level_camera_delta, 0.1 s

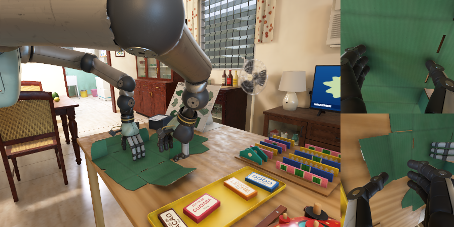R -6 301 630, -32 88 35, -59 -47 66, 36, tips 0 -26 145, 23 27 146, 0 27 146, -23 27 146. L -197 392 845, 1 100 0, -66 1 75, 113, tips 0 66 144, 23 -65 146, 0 -65 146, -23 -64 146. Base. Camera 411, -1 25 97, 100 4 0

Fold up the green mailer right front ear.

R453496467507500506503t500497500i500500501m500500500r500500500 L495514499500499500485t500491502i500507502m500502500r500500501 B500500500
